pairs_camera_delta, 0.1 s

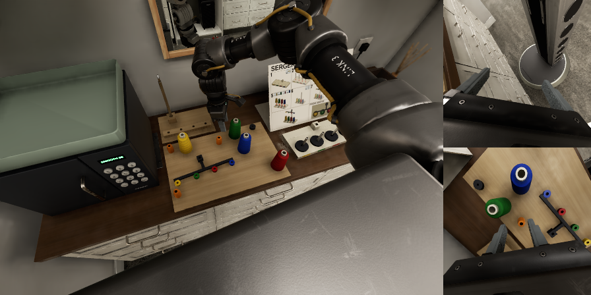R 10 -96 752, 18 55 81, -15 83 -54, 44. L -214 451 556, 65 26 72, -39 92 1, 110. Base. Head -22 57. Camera 1622, 0 -54 -84

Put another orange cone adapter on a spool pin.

R: position x=-15 y=+16 z=+22 rotation rx=-0.1 ry=+0.1 rz=+0.2 | L: position x=+0 y=+0 z=+0 | base forward=+0 left=+0 turn_left=+0.0 | head pan=+0.1 tilt=+0.0
